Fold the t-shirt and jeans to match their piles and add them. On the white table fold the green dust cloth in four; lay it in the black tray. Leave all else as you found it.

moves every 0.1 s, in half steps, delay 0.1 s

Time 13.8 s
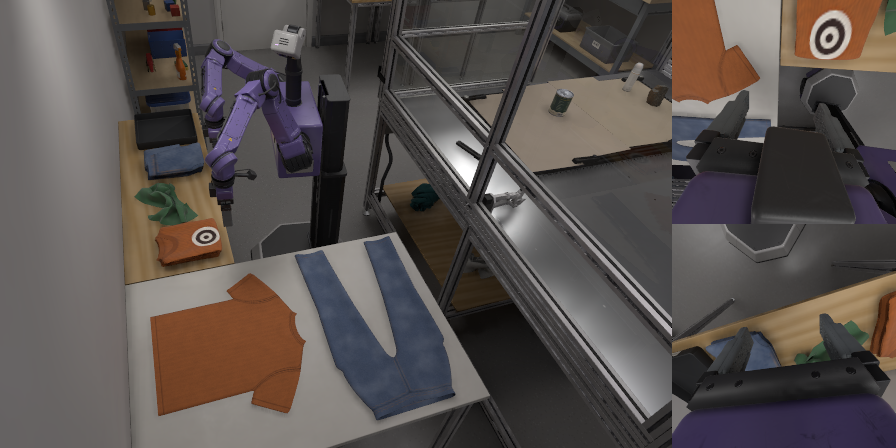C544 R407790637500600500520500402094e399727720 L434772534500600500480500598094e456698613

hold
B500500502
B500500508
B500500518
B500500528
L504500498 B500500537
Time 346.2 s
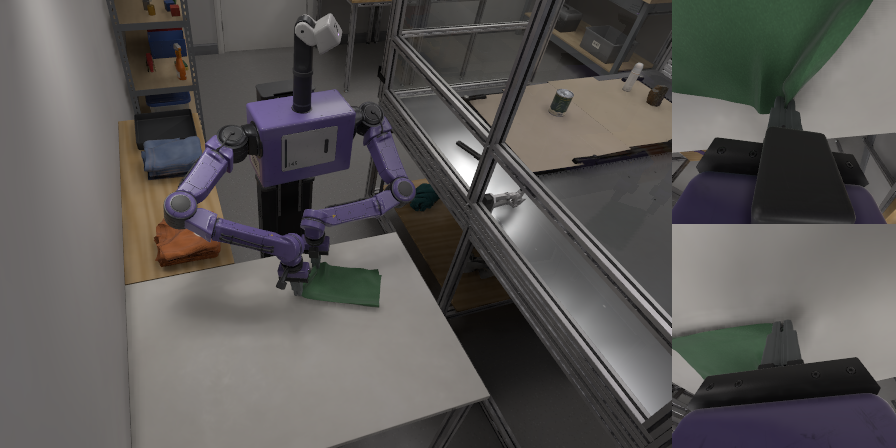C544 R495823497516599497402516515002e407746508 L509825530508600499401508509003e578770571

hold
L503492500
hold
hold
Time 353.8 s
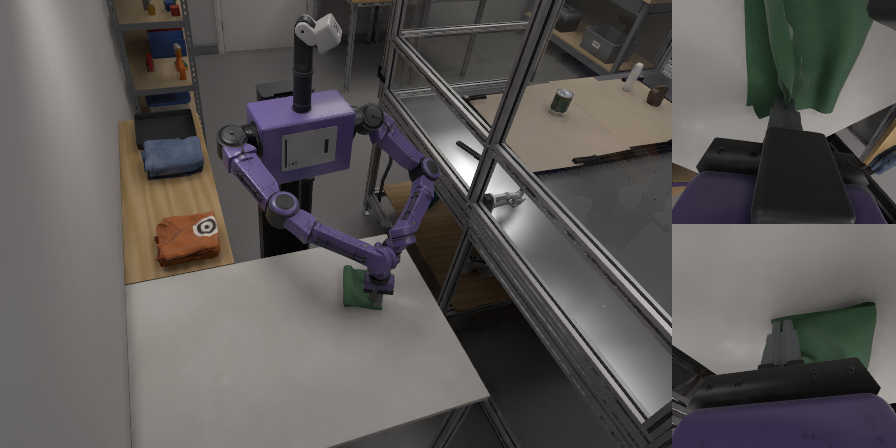C544 R561825491508600499401508510002e480750520 L557826525463593503408463509023e605771603

R498500499501500498511 L512492497500500500513
R497498500 L514492498
R500496500500500500506 L514492498500500500512
R500492500 L516494499
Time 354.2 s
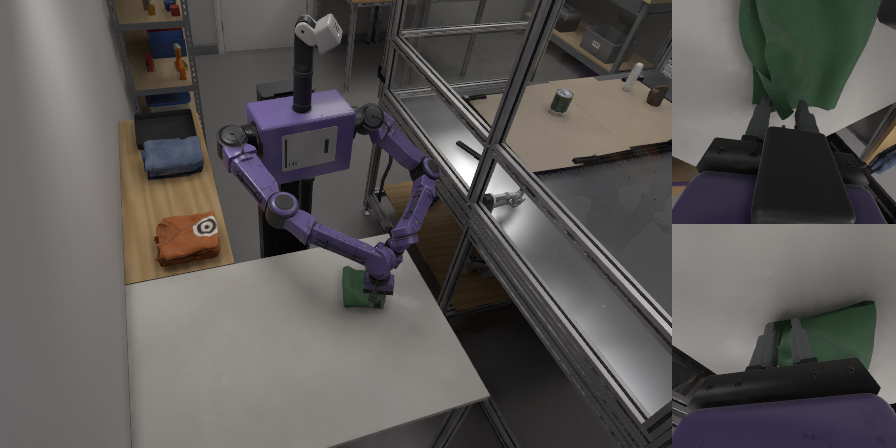C544 R561825491509600499401509510028e480751519 L559825525463593503408463509048e605770603

R500488500 L516494499500500500511
R497480500 L517494500
R494472501 L516492499
R490462500 L514486498
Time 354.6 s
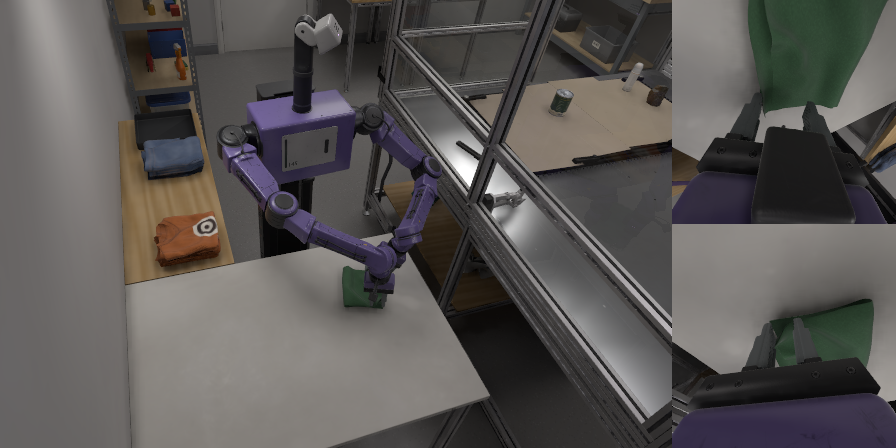C544 R561822491508600499401508510028e479749518 L562824525463593503408463509060e606769603

R484452501500500500503 L508476499e503494500
R469444502 L503458500e507488497
R456442506 L497446500e510482497
R459458505 L497454500e509482494
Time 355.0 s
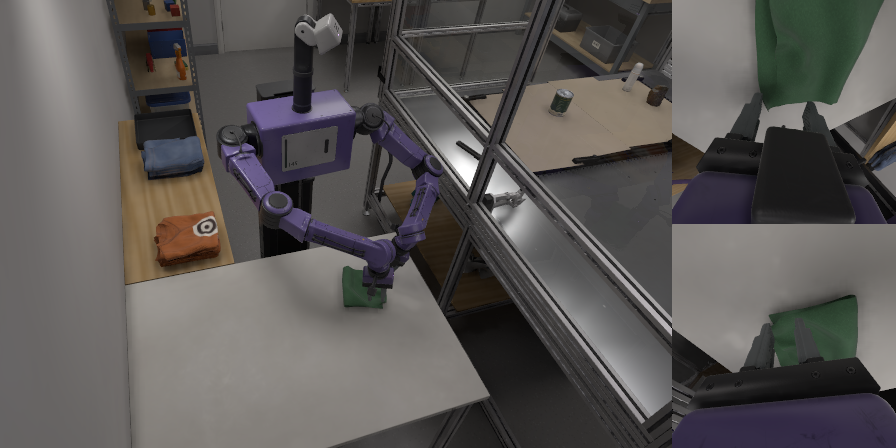C544 R559816491509600499401509510031e475746514 L563821525463593503408462509060e607768603

L497474500e505490496
R492494501
hold
hold
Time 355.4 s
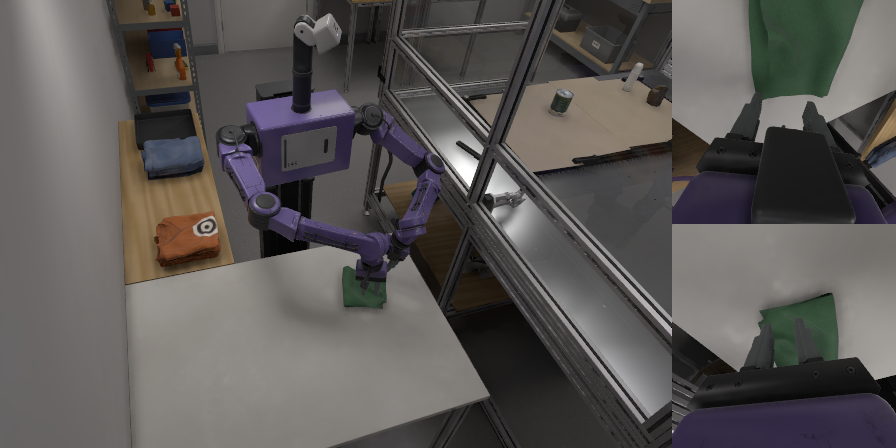C544 R554810491509600499401509510031e468743510 L563815525463593504408463509060e608766603

hold
hold
R489502512501498498500 L503468510
R479504522501496498503 L509436519
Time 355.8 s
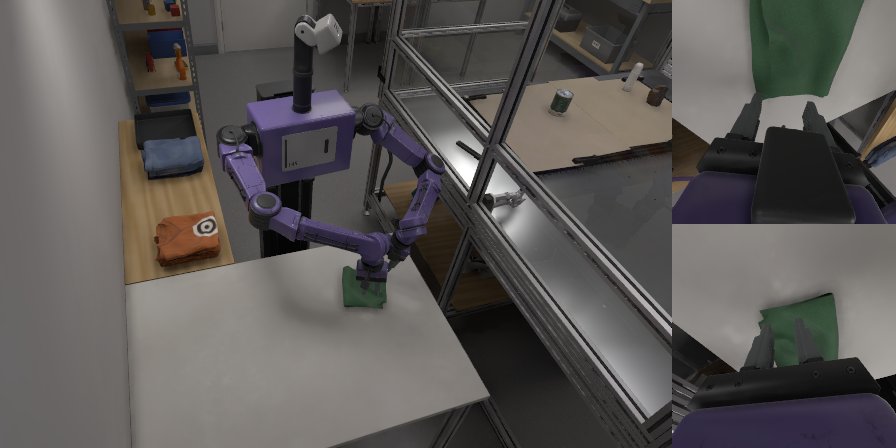C544 R554810491508600499401509510031e468743510 L563815525463593503408463509060e608766603

R469506532 L516414529499500494500e528458520
R465506534500496500505 L517416537500500490503e526456522
R466506537500496500500 L520422544500500483500e526456526
R467506535500496500500 L525426548500500480500e526450529
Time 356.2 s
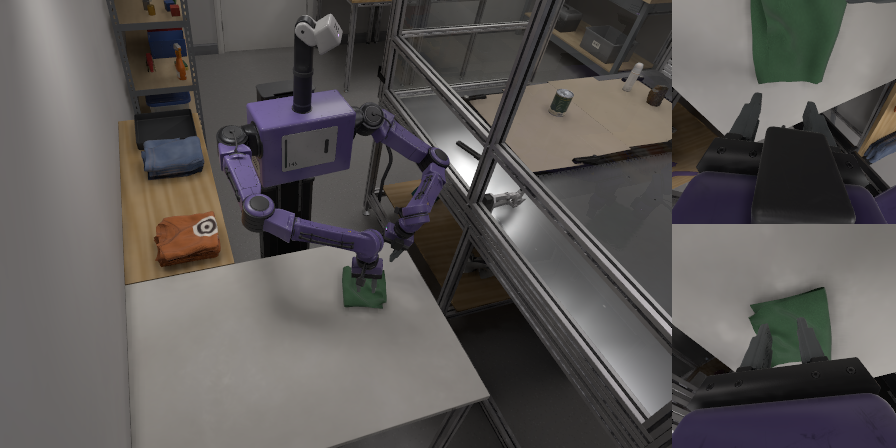C544 R549811496509600499401509508036e461744507 L565802529466594503406466509063e613758607

R467506535500496500500 L528428553499500477500e525448533
R468506534500496500504 L532430558499500477504e525448540
R467506535501496498500 L535434565499500477500e524448549
R467506535501496498500 L540436568499500477500e522446558
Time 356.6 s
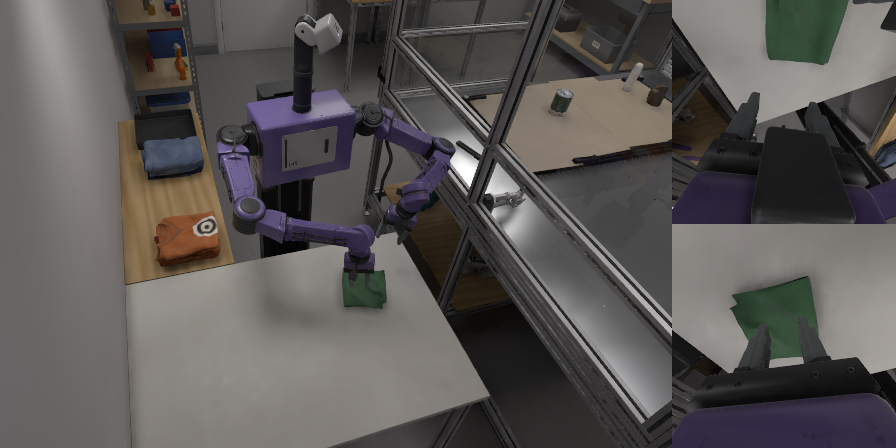C544 R544812502510600499401510505040e455744505 L570789538478598502403478509067e617749614

R467506535501496498500 L543442573499500477500e517448565
R468506534500496500504 L547444578499502477504e513448574
R467506535500496500500 L549452585499502477500e508448585
R468506534500496500500 L549458585498500479500
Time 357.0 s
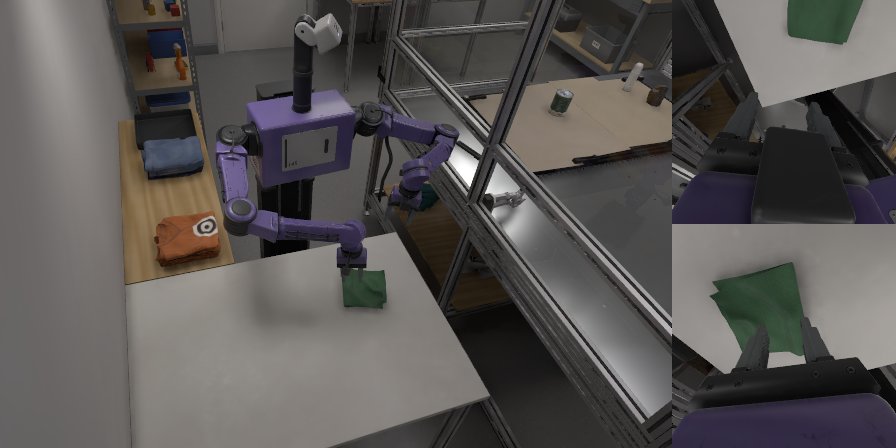C544 R538813508511599499401511503044e449745504 L577779551491600500401491510071e620740626

R477506525 L536472563499500484500
L520484534
hold
L503500500503500500500
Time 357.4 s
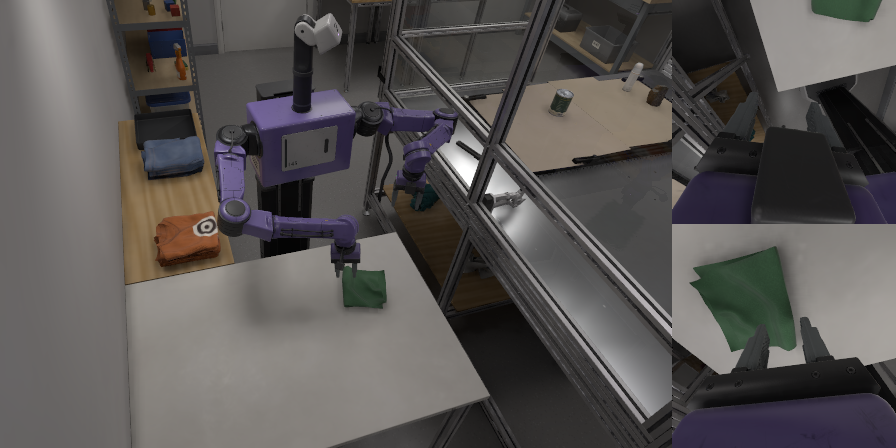C544 R535814512511599499401511501044e446745503 L583775561500600499401500510071e619736635

R500500497
hold
hold
hold
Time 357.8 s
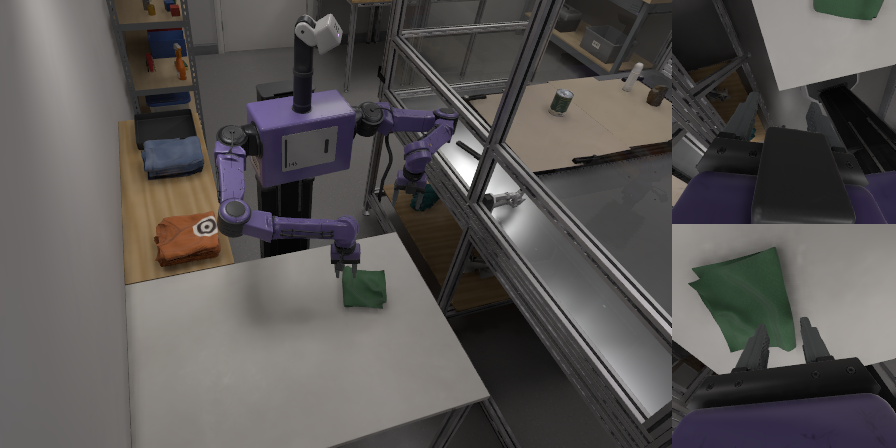C544 R535814512511599500401511501044e446745503 L583775560500600500401500510071e620736634

R503518502501498506503
R505536504501496508500
R504550505501496508500
R503552502
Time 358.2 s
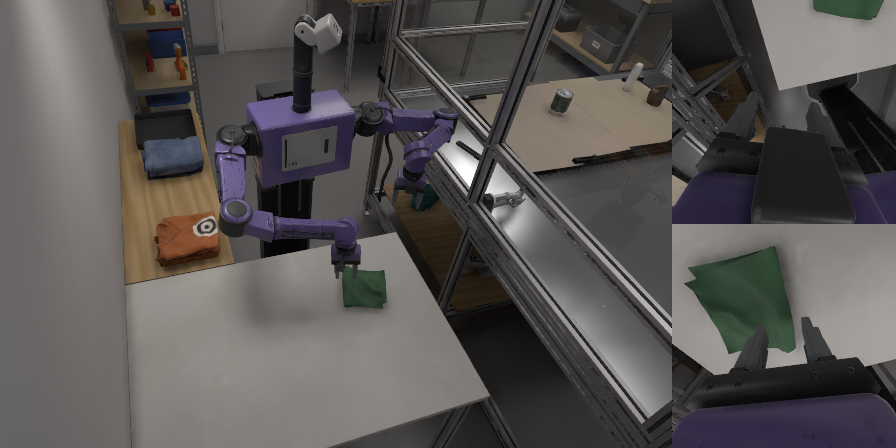C544 R535817512508600500400508500047e449747504 L583775560500600500400500510071e620736634

R500548500
R499542502
R500534500
R500528500
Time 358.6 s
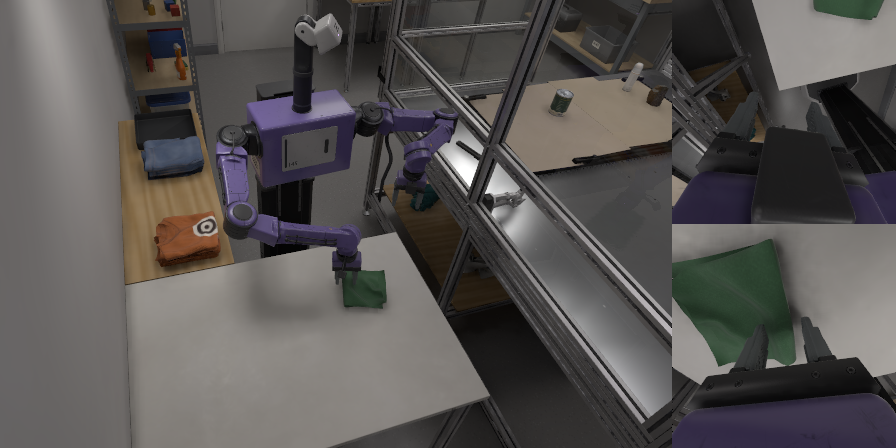C544 R535825512506600500400506500047e450750505 L583775560500600500400500510071e620736634

R500520500
R500512500498500499493
R503506500
R504502501498500499488
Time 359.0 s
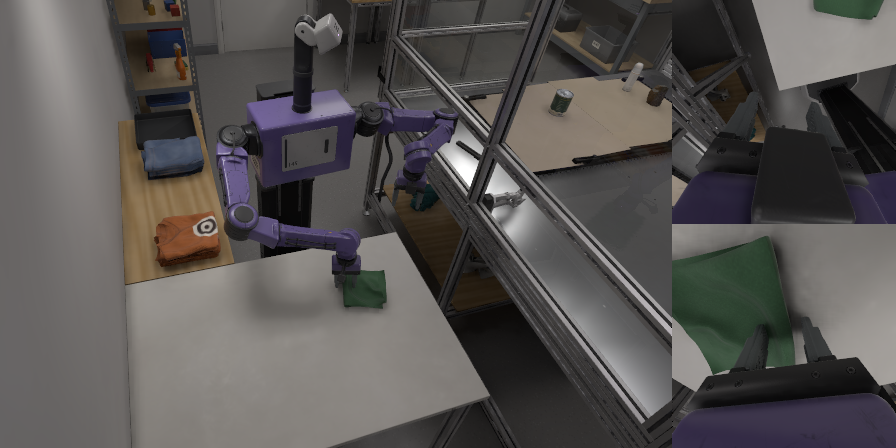C544 R535829512507600500400507499046e451752506 L583775560500600500400500510071e620736634

R507502500
R510502500500500497494
R510502500501500496500
R510502500501500496491
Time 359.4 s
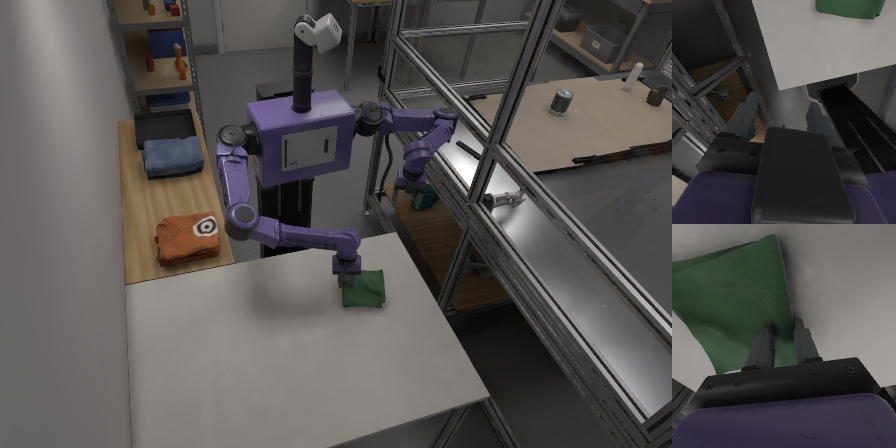C544 R536829512507600500400507499029e451752506 L583775561500600500400500510071e620736634

R510502500501500496490
R509500501501500496500
R507500500
R504502501500500497503
